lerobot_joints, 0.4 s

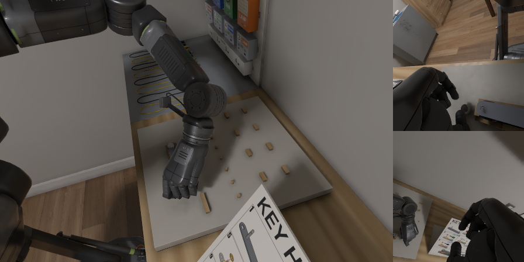R joints 134 7 -67 91 -82 113 -93, 299 46 562, 0 0 -100, 100 0 0, 11, tips 18 29 106, 17 65 108, 6 44 74, -10 40 66, -21 39 60. L joints 83 34 -111 88 126 -58 -89, 387 101 44, 0 0 -100, 57 82 0, 10, tips 18 -30 106, 18 -65 108, 7 -44 74, -9 -40 66, -21 -39 59. Torso joints 377. Base. Camera 472 -204 533, -8 71 -70, 99 -1 -12
{"right_j1.pos": 134.2, "right_j2.pos": 7.1, "right_j3.pos": -67.3, "right_j4.pos": 91.3, "right_j5.pos": -81.7, "right_j6.pos": 113.4, "right_j7.pos": -92.7, "right_grip.pos": 11, "right_thumb_x.pos": 17.6, "right_thumb_y.pos": 28.5, "right_thumb_z.pos": 106.4, "right_index_x.pos": 17.4, "right_index_y.pos": 65.3, "right_index_z.pos": 107.7, "right_middle_x.pos": 6.1, "right_middle_y.pos": 43.8, "right_middle_z.pos": 74.2, "right_ring_x.pos": -10.2, "right_ring_y.pos": 40.0, "right_ring_z.pos": 66.3, "right_little_x.pos": -21.0, "right_little_y.pos": 39.1, "right_little_z.pos": 60.0, "left_j1.pos": 83.2, "left_j2.pos": 34.4, "left_j3.pos": -110.5, "left_j4.pos": 88.4, "left_j5.pos": 125.6, "left_j6.pos": -58.2, "left_j7.pos": -88.9, "left_grip.pos": 10, "left_thumb_x.pos": 17.5, "left_thumb_y.pos": -29.6, "left_thumb_z.pos": 106.5, "left_index_x.pos": 17.9, "left_index_y.pos": -64.7, "left_index_z.pos": 107.8, "left_middle_x.pos": 6.7, "left_middle_y.pos": -43.6, "left_middle_z.pos": 74.4, "left_ring_x.pos": -9.5, "left_ring_y.pos": -40.4, "left_ring_z.pos": 66.0, "left_little_x.pos": -21.4, "left_little_y.pos": -39.4, "left_little_z.pos": 59.3, "t1.pos": 376.9, "forward.pos": 0.0, "left.pos": 0.0, "turn_left.pos": 0.0}

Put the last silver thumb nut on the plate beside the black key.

{"right_j1.pos": 134.2, "right_j2.pos": 7.1, "right_j3.pos": -67.3, "right_j4.pos": 91.4, "right_j5.pos": -81.7, "right_j6.pos": 113.4, "right_j7.pos": -92.7, "right_grip.pos": 12, "right_thumb_x.pos": 17.8, "right_thumb_y.pos": 27.8, "right_thumb_z.pos": 106.5, "right_index_x.pos": 17.3, "right_index_y.pos": 65.4, "right_index_z.pos": 107.7, "right_middle_x.pos": 6.1, "right_middle_y.pos": 43.9, "right_middle_z.pos": 74.8, "right_ring_x.pos": -10.3, "right_ring_y.pos": 40.8, "right_ring_z.pos": 65.9, "right_little_x.pos": -20.4, "right_little_y.pos": 38.8, "right_little_z.pos": 59.9, "left_j1.pos": 81.8, "left_j2.pos": 34.0, "left_j3.pos": -110.5, "left_j4.pos": 87.3, "left_j5.pos": 125.0, "left_j6.pos": -57.7, "left_j7.pos": -89.7, "left_grip.pos": 10, "left_thumb_x.pos": 17.4, "left_thumb_y.pos": -29.4, "left_thumb_z.pos": 106.5, "left_index_x.pos": 18.2, "left_index_y.pos": -64.8, "left_index_z.pos": 107.7, "left_middle_x.pos": 6.7, "left_middle_y.pos": -43.7, "left_middle_z.pos": 73.7, "left_ring_x.pos": -9.5, "left_ring_y.pos": -40.4, "left_ring_z.pos": 65.7, "left_little_x.pos": -21.3, "left_little_y.pos": -39.5, "left_little_z.pos": 59.3, "t1.pos": 376.9, "forward.pos": 0.0, "left.pos": -0.1, "turn_left.pos": 0.0}
